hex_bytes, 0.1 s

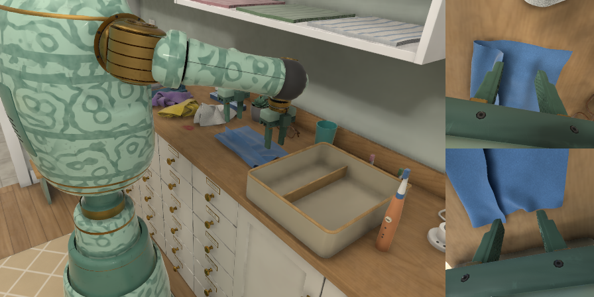R 186 535 991, -1 100 -1, 85 2 53, 46. L 56 530 1177, 3 100 1, 84 -3 54, 44. Base. Camera 600, 2 49 87, 100 -3 0

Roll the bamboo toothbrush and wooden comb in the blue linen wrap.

80280E7E27E580780295B80781F80182B7FE7FE999800800800
